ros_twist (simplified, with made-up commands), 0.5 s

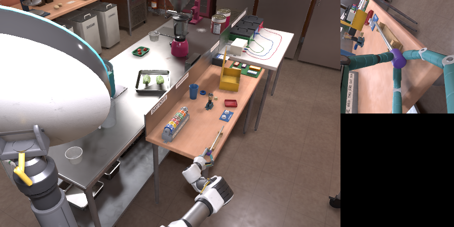R 386 -1001 29, 26 -90 -35, -10 34 -94, 19, tips 0 -13 198, 15 9 199, -15 8 199. Base. Camera -267 53 1318, 53 -57 -63, -73 -69 1

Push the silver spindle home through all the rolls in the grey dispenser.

twist: {linear: {x: 0.000, y: 0.000, z: 0.066}, angular: {x: -0.16, y: -0.05, z: 0.00}}
gripper: {position: 0.020}
thumb: {thumb_x: 0.000, thumb_y: 0.000, thumb_z: 0.000}
index: {index_x: 0.000, index_y: 0.000, index_z: 0.000}
middle: {middle_x: 0.000, middle_y: 0.000, middle_z: 0.000}
cmd_vel: {linear: {x: 0.000, y: 0.000}, angular: {z: 0.000}}
